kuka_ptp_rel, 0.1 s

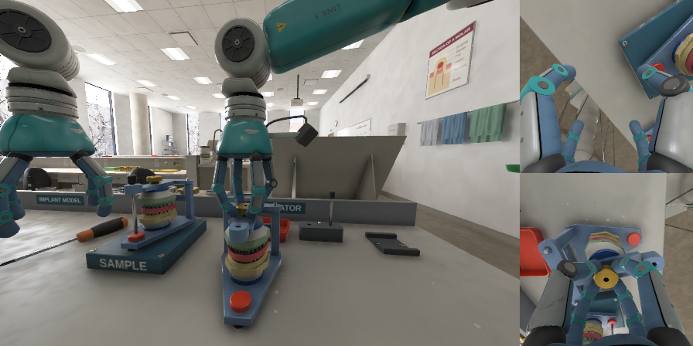R joints 116 29 -97 89 -63 72 144, 430 -4 126, 0 0 -100, -37 93 0, 23, tips 0 -18 124, 18 0 123, 0 19 124, -19 0 123. L joints 109 71 -101 114 -71 73 60, 425 257 129, 0 -1 -100, 100 3 0, 96, tips 0 55 123, 54 0 123, 0 -54 123, -55 0 123. Torso joints 392. Base. Camera 169 -7 207, 99 -7 -11, -7 -100 0

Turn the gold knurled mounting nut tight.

R: PTP_REL {A1 -0.05, A2 0.01, A3 0.09, A4 0.03, A5 -0.10, A6 0.05, A7 -0.68}
R: GRIP(23.3)
R: SET_thumb({thumb_x 0.0, thumb_y -3.1, thumb_z 0.0})
R: SET_index({index_x 2.1, index_y 0.0, index_z 0.0})
R: SET_middle({middle_x 0.0, middle_y 2.1, middle_z 0.0})
R: SET_ring({ring_x -2.1, ring_y 0.0, ring_z 0.0})
L: GRIP(96.0)
